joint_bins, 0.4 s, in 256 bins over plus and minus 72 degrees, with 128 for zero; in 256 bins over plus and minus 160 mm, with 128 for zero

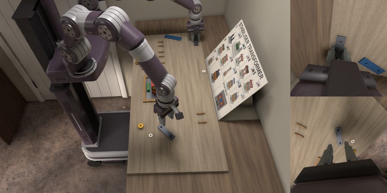R joints 29 27 39 79 0 35 -161, 423 -390 129, -1 0 -100, -74 -67 0, 38. L joints 7 78 11 37 2 50 -98, 631 250 30, 8 -1 -100, -100 1 -8, 26. Torso joints 817. Base. Camera 411 -958 1007, -7 62 -78, 100 1 -9

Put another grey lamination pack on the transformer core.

129 135 130 125 128 122 128 104 122 101 141 151 128 119 134 1 128 128 128 128
